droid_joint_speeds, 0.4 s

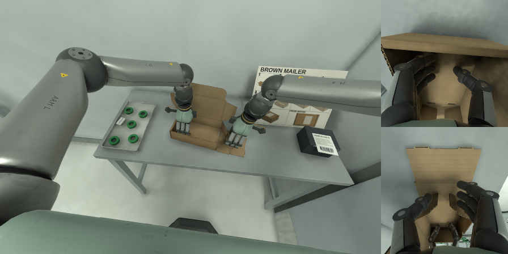R joints 98 36 -114 100 -58 6 -20, 546 -138 44, 4 22 -98, -99 12 -2, 50, tips 0 -35 144, 23 33 146, 0 33 146, -23 33 146. L joints 95 15 -115 77 -67 12 -38, 591 83 26, -2 -4 -100, 98 -20 -1, 35, tips 0 27 145, 23 -26 146, 0 -26 147, -23 -26 147. Torso joints 699. Base. Camera 132 8 619, 62 7 -78, 12 -99 0

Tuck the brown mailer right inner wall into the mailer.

[0.04, -0.22, -0.04, -0.11, -0.20, 0.00, 0.08, 0.57, 0.000, 0.000, 0.000, 0.000, 0.000, 0.000, 0.000, 0.000, 0.000, 0.000, 0.000, 0.000, -0.09, -0.04, -0.04, -0.10, 0.06, -0.02, -0.05, 0.71, 0.000, 0.000, 0.000, 0.000, 0.000, 0.000, 0.000, 0.000, 0.000, 0.000, 0.000, 0.000, -0.001, 0.000, 0.000, 0.000]
